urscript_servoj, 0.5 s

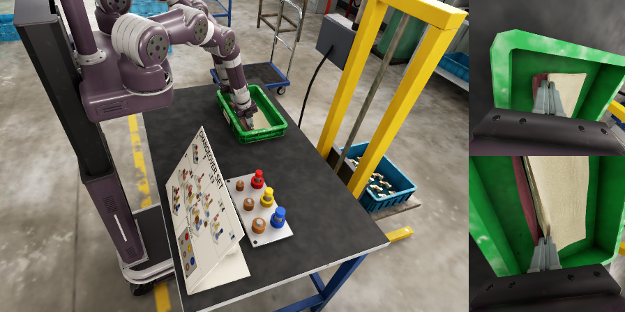R joints -27 92 16 48 -52 13 174, 525 3 837, 32 -4 -95, 94 -11 32, 3. L joints 4 83 33 43 48 4 -148, 547 213 837, 31 -3 -95, 94 -11 31, 3. Torso joints 947. Base. Camera -57 -879 1660, 36 62 -70, 89 -45 5
servoj([-0.4749, 1.6045, 0.2782, 0.8425, -0.9137, 0.2355, 3.0401]) # right
rq_move(248) # right
servoj([0.0755, 1.4489, 0.5674, 0.7569, 0.8372, 0.0773, -2.5886]) # left
rq_move(246) # left
set_torso([0.947])
set_base([0.000, 0.000, 0.0000])

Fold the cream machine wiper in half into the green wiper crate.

servoj([-0.4839, 1.5755, 0.3950, 0.7476, -0.9063, 0.2446, 3.0403]) # right
rq_move(252) # right
servoj([0.0795, 1.4372, 0.6310, 0.7055, 0.8498, 0.0759, -2.6053]) # left
rq_move(252) # left
set_base([0.000, 0.000, 0.0001])
